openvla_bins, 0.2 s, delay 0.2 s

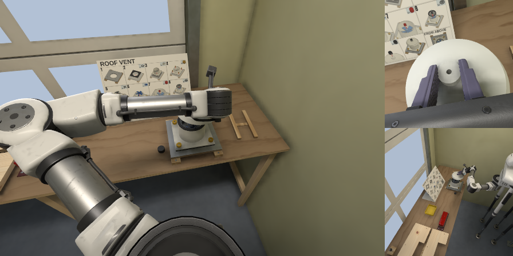R 23 -101 606, -16 -19 97, 98 -15 13, 29. Base. Camera 606, 0 -68 -73

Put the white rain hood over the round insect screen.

125 135 137 128 128 128 2 128 128 128
